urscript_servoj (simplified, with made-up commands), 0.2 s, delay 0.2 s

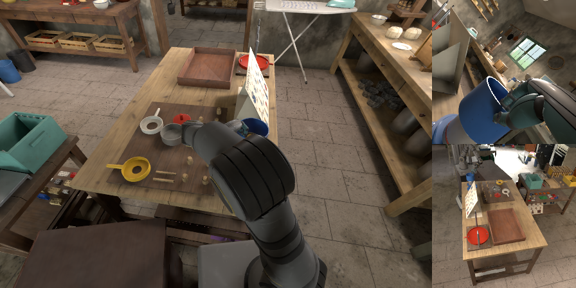R joints -54 23 -31 110 -60 66 123, 490 21 233, 20 -40 -89, 39 -80 45, 0, tips 12 34 105, 18 46 105, 3 47 105. Torso joints 571. Base. Head -6 49. Camera 17 151 741, 66 -7 -75, -10 -99 0
servoj([-0.9447, 0.3968, -0.5372, 1.9174, -1.0416, 1.1564, 2.1537])
rq_move(255)
set_thumb([0.012, 0.034, 0.105])
set_index([0.018, 0.046, 0.105])
set_middle([0.003, 0.047, 0.105])
set_torso([0.571])
set_base([0.000, 0.000, 0.0000])
set_head([-0.1007, 0.8516])

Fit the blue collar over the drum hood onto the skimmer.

servoj([-0.9282, 0.5184, -0.5200, 1.9438, -1.0426, 1.0734, 2.2734])
set_thumb([0.013, 0.044, 0.101])
set_index([0.017, 0.040, 0.103])
set_middle([0.003, 0.043, 0.103])
set_base([0.000, 0.000, -0.0001])
